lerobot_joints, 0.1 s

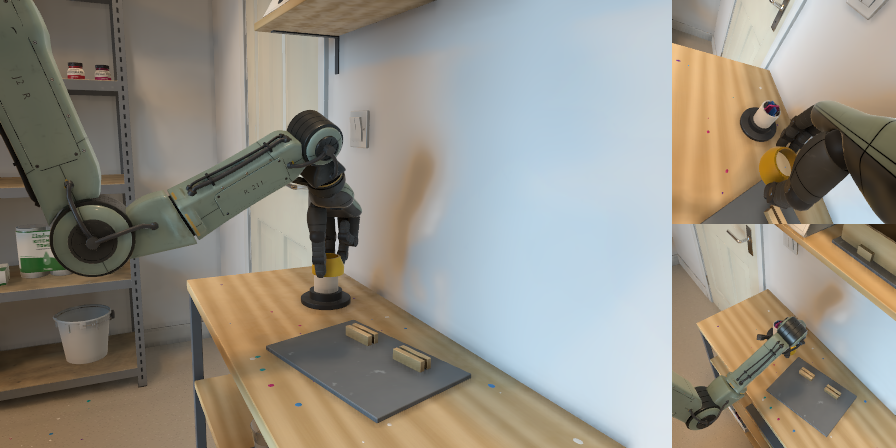R joints 13 11 108 26 -92 -41, 585 -11 951, -1 -1 -100, 82 58 -1, 52, tips 20 18 149, 31 89 150, 8 89 150, -13 52 67. Torso joints 730. Camera 68 -763 1201, 57 80 -19, 82 -58 1
{"j1.pos": 13.0, "j2.pos": 10.5, "j3.pos": 108.1, "j4.pos": 26.3, "j5.pos": -92.4, "j6.pos": -41.0, "grip.pos": 45, "thumb_x.pos": 19.6, "thumb_y.pos": 17.7, "thumb_z.pos": 148.7, "index_x.pos": 30.8, "index_y.pos": 89.2, "index_z.pos": 149.9, "middle_x.pos": 7.8, "middle_y.pos": 89.0, "middle_z.pos": 149.7, "ring_x.pos": -13.3, "ring_y.pos": 52.1, "ring_z.pos": 67.5, "t1.pos": 730.0}

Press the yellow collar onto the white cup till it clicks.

{"j1.pos": 5.2, "j2.pos": 11.7, "j3.pos": 106.5, "j4.pos": 19.2, "j5.pos": -86.4, "j6.pos": -28.7, "grip.pos": 32, "thumb_x.pos": 20.6, "thumb_y.pos": 36.9, "thumb_z.pos": 145.8, "index_x.pos": 29.8, "index_y.pos": 80.4, "index_z.pos": 148.3, "middle_x.pos": 7.7, "middle_y.pos": 80.1, "middle_z.pos": 147.2, "ring_x.pos": -13.3, "ring_y.pos": 52.2, "ring_z.pos": 67.5, "t1.pos": 730.0}
